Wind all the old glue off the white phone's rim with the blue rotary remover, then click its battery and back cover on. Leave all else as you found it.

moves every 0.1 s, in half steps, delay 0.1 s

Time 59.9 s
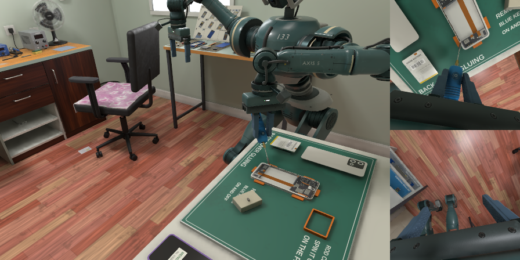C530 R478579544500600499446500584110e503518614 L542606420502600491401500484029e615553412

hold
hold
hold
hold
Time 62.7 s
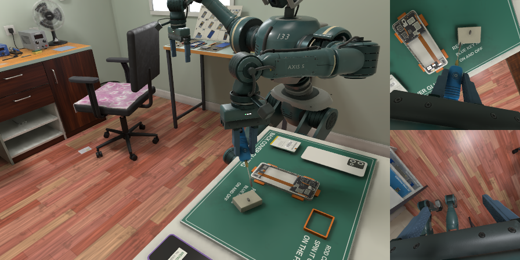C530 R478579543499600499446500584110e503517614 L523601390502600492401500484029e595551415

L489518482
L498514496
hold
L500500503
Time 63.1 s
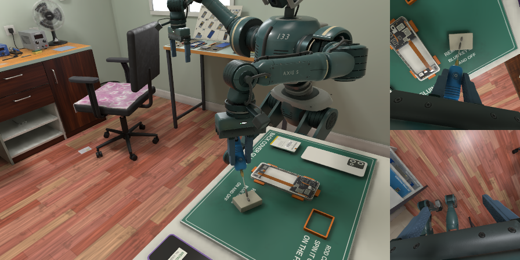C530 R478579544499600499446500584110e503517614 L520604386501600491401500484029e590553417

hold
L499500502
L499500502
L500500503
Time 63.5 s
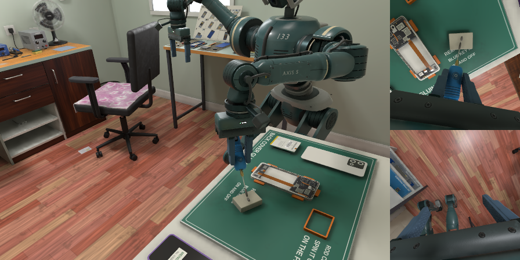C530 R478579544500600499446500584110e503517614 L520604386501600491401500484029e590553417

L500500503
hold
L500500503
L500500503
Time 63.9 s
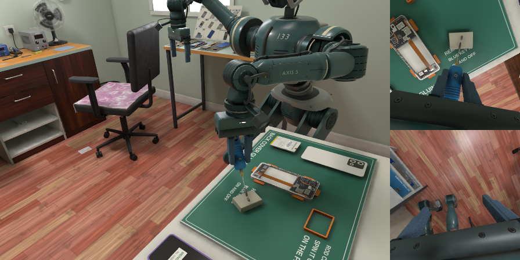C530 R478579544500600499446500584110e503518614 L520604387501600491401500484029e590553417

hold
L499500502
hold
L500500503
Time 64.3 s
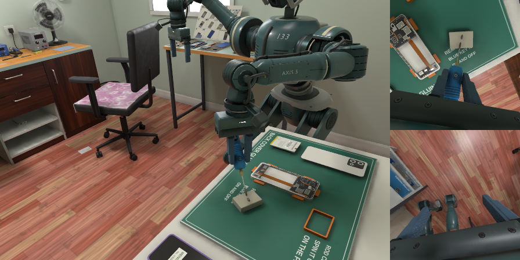C530 R478579544500600499446500584110e503517614 L520604387501600491401500484029e590553417

hold
hold
L499500502
L500500503
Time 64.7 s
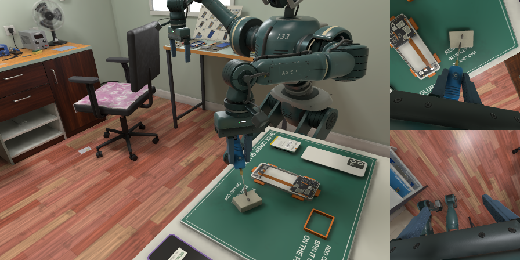C530 R478579544500600499446500584110e503517614 L520604387501600491401500484029e590553416

L500500503
hold
hold
hold
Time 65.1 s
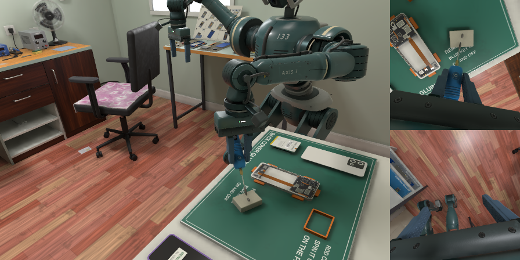C530 R478579544500600499446500584110e503517614 L520604388501600491401500484029e590553416

hold
hold
hold
hold
